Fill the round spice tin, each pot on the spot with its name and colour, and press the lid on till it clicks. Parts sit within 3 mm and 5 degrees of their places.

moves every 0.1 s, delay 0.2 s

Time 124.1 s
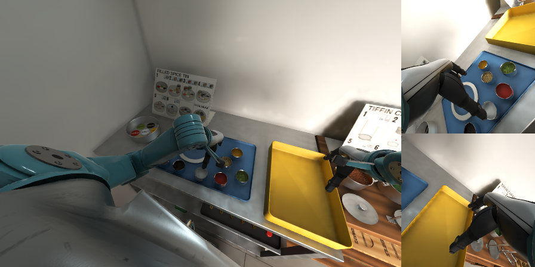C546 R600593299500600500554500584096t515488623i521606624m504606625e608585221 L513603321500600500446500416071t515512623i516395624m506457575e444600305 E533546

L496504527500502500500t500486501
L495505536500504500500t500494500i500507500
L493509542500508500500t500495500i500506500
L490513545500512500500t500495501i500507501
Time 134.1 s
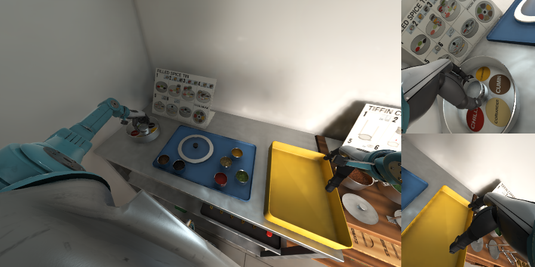C546 R600593299500600500554500584096t515488623i521606624m504606625e608585221 L415638395500600500442500418036t515490625i515422626m506455563e405577307 E533546

Lt500502500i500498500
Lt500503500i500497500
L500499500
L500490500t500499500i500496500m500501504
L500480499t500501500i500495500m500500506
L504472495499501499500t500502500i500494500m500500506
L511470488498502498500m500500506
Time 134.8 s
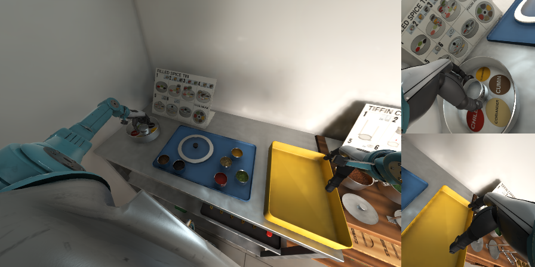C546 R600593299500600500554500584096t515488623i521606624m504606625e608585221 L415635395500600500442500418042t515493625i515416625m506456565e403575307 E533546

L521477477497502497500m500501505
L530488468497503496500
L535496463496503495500m500500502
L536499462496503495500
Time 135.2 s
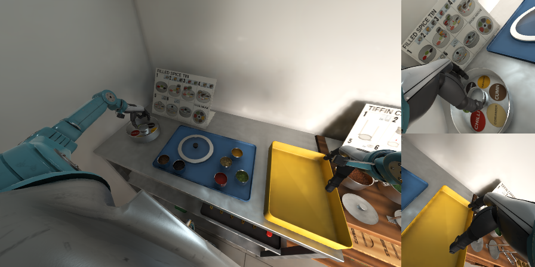C546 R600593299500600500554500584096t515488623i521606624m504606625e608585221 L420625390502600498441499420047t515495625i515411625m506456572e397572302 E533546

L536500462496503495500
L536501462496503495500
L536501462496503495500
L536501462495503495500
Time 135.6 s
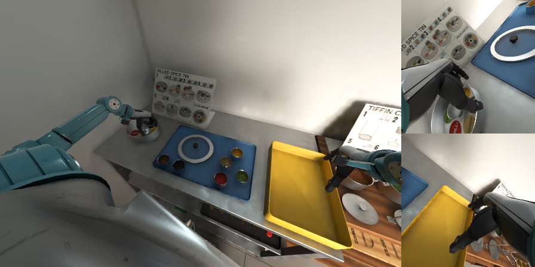C546 R600593299500600500554500584096t515488623i521606624m504606625e608585221 L436624373508599493437499422047t515496625i515411625m506457574e392574292 E533546

L536500462495503496500
L536500463496503496500
L535501463496503495500
L535501462496503495500
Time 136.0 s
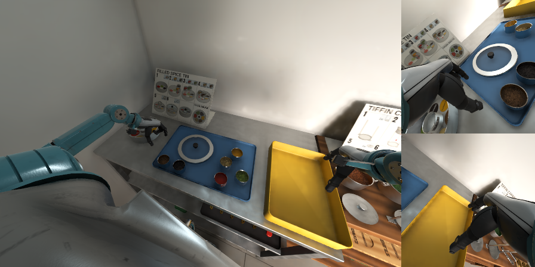C546 R600593299500600500554500584096t515488623i521606624m504606625e608585221 L453624355514598486434499425047t515496625i515411625m506457574e392579284 E533546

L536502462496503495500
L535504464496503495500
L529509471497503496500
L521513478497502497500
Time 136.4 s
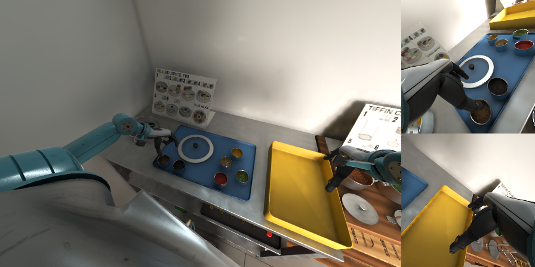C546 R600593299500600500554500584096t515488623i521606624m504606625e608585221 L467625341520596480431499428047t515496625i515411625m506457574e393582280 E533546

L512513487498501498500
L505510495
L501506499
hold
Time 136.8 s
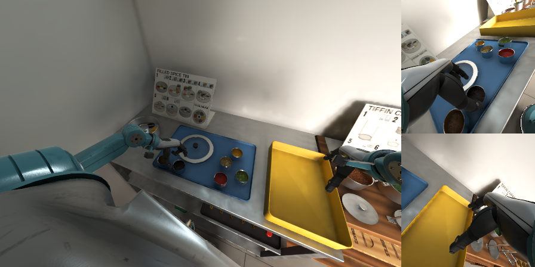C546 R600593299500600500554500584096t515488623i521606624m504606625e608585221 L477629331523594476429500430047t515496625i515411625m506457574e395586277 E533546

hold
hold
hold
L498508500500500499500
L496516500t500498500i500502500
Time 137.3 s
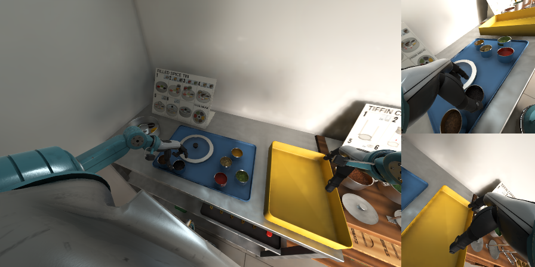C546 R600593299500600500554500584096t515488623i521606624m504606625e608585221 L477631331523594476429500430047t515496625i515411625m506457574e395587277 E533546

L497518500t500496500i500505500
L499514500
L500509500t500496500i500505500
L500505500t500496500i500505500
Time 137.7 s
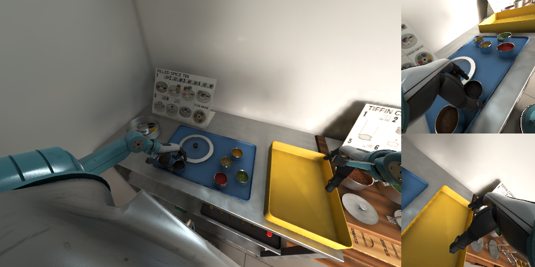C546 R600593299500600500554500584096t515488623i521606624m504606625e608585221 L476636331524594476429500430043t515493625i515415625m506457574e396588275 E533546

Li500505500
Lt500497500i500505500
Lt500499500i500502500
Lt500494500i501506500m500500499
Lt500489499i501511499m500500497
Lt500487499i501513499
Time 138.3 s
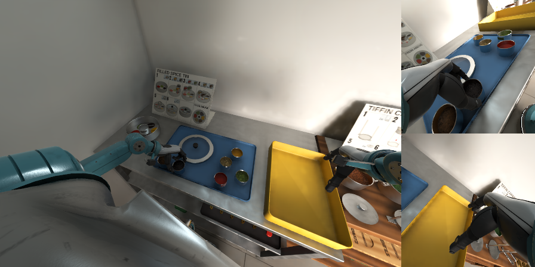C546 R600593299500600500554500584096t515488623i521606624m504606625e608585221 L476638331524594476429500430037t515490625i515420626m506456574e396588275 E533546

Lt501486499i501514498m500500497
Lt501486499m500500497
L500499500i501514498m500500497
L500490500m500500497
L500478501
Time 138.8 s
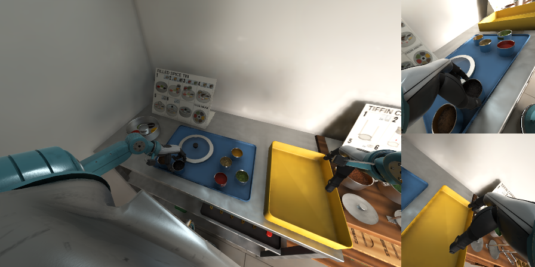C546 R600593299500600500554500584096t515488623i521606624m504606625e608585221 L476638331524594476429500430035t515489625i515421625m506456569e396588275 E533546

L499467502t501485498m500500497
L496461506499499500500
L487464518499496500500m500500497
L476473532500493500500
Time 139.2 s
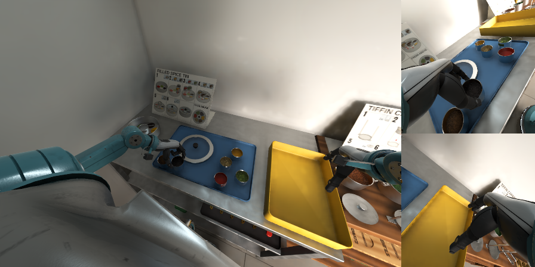C546 R600593299500600500554500584096t515488623i521606624m504606625e608585221 L475626332524594476429500429035t515488624i515421625m506456565e394584278 E533546

L470485541500489500500
L468494545500486500500t501486499m500499499
L468499544500483500500
L469500541500481500500
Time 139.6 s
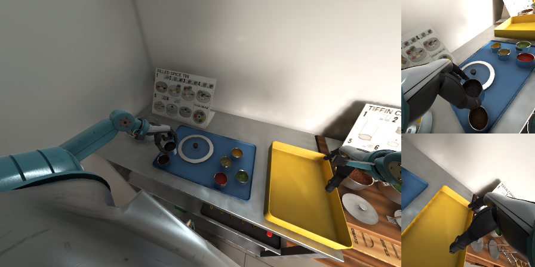C546 R600593299500600500554500584096t515488623i521606624m504606625e608585221 L466618345527594479438500421035t515488624i515421625m506456564e392580281 E533546

L472500537500480501500
L475500533501481501500
L478500530501481501500
L479500528501480500500
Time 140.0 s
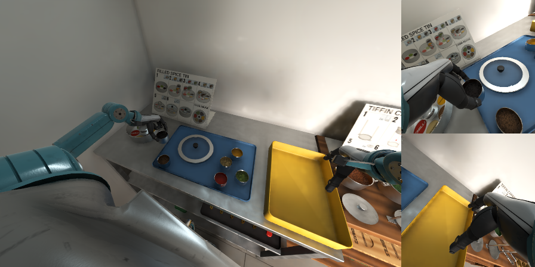C546 R600593299500600500554500584096t515488623i521606624m504606625e608585221 L453618362532594486462499407035t516489624i515421625m506455563e393580284 E533546

L481500526500480500500
L482501524500480500500
L483500523500480501500
L484500522500480501500
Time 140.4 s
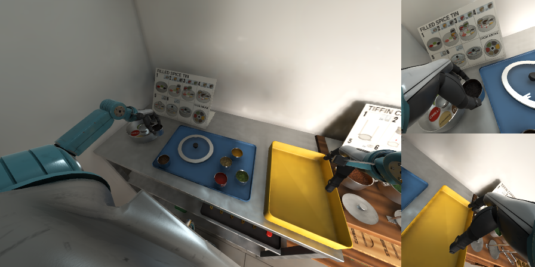C546 R600593299500600500554500584096t515488623i521606624m504606625e608585221 L443618376535594497494500400035t516489625i515421625m506455563e395582287 E533546

L485500521501481501500
L485501520501481500500
L485500519500481500500
L486499519500480501500
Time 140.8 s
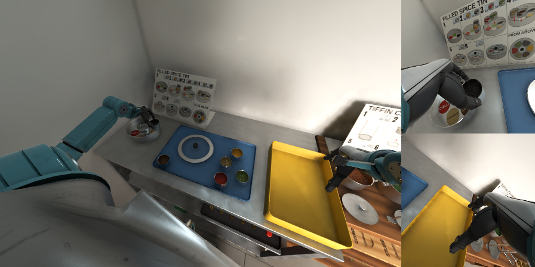C546 R600593299500600500554500584096t515488623i521606624m504606625e608585221 L436618385534594507522500403035t516489625i515421625m506455563e399584290 E533546

L487499518500480501500
L488500517500481500500
L488500517500481500500
L488500517501480501500
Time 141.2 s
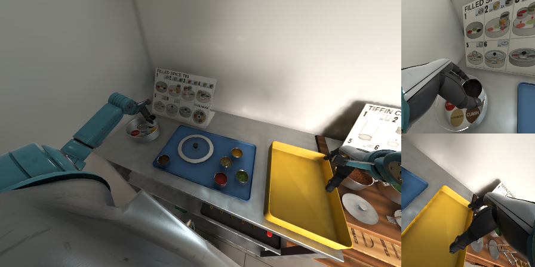C546 R600593299500600500554500584096t515488623i521606624m504606625e608585221 L431618392531594515546499411035t516489625i515421625m506455563e402585294 E533546

L489501516501480501500
L489502515500481500500
L489502515500481500500
L490502515500480501500
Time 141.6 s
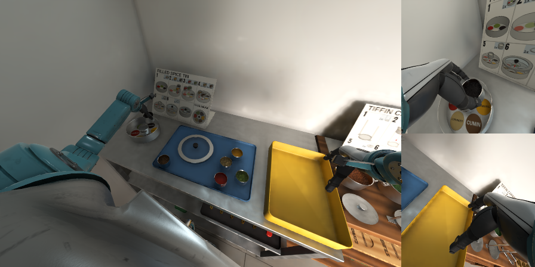C546 R600593299500600500554500584096t515488623i521606624m504606625e608585221 L425619401524594524572499431035t516489625i515421625m506455563e410587302 E533546

L491505514500480501500t500486498
L492507513500481500500
L494508510500484500500
L496508506500488501500
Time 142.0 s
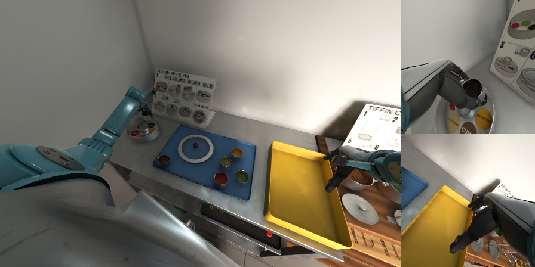C546 R600593299500600500554500584096t515488623i521606624m504606625e608585221 L421621407516594530589499454035t515488624i515421625m506455563e419587310 E533546

L498506503500492501500
L500504501500495500500
L500502500501497500500
hold
